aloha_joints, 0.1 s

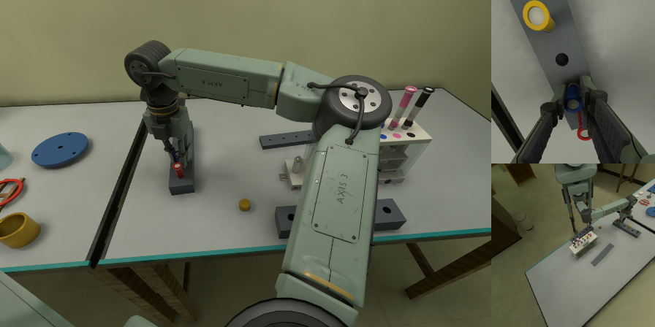R joints 2 107 -83 102 -72 93 86, 534 380 62, 0 0 -100, 27 -96 0, 17. Torso joints 611. Base. Head 26 46. Camera 228 35 482, 62 30 -72, 44 -90 0
[0.038, 1.864, -1.450, 1.780, -1.260, 1.624, 1.496, 0.14, 0.611, 0.000, 0.000, 0.000, 0.453, 0.803]

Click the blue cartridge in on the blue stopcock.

[0.036, 1.872, -1.441, 1.776, -1.250, 1.631, 1.497, 0.08, 0.611, 0.000, 0.000, 0.000, 0.454, 0.803]
